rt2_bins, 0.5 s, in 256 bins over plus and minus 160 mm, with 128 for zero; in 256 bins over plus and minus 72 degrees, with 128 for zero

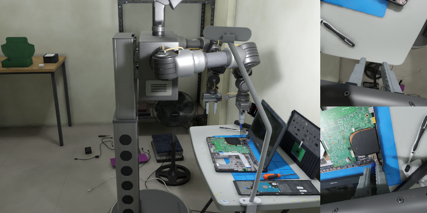R 506 43 129, 4 0 -100, 1 100 0, 11. L 372 216 115, 0 0 -100, -100 -4 0, 33. Base. Camera 0 -1473 803, 4 93 -36, 100 -4 1

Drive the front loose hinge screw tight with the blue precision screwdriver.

0 131 127 128 128 131 234 254 128 128 128 128 128 128 178 128 128 128
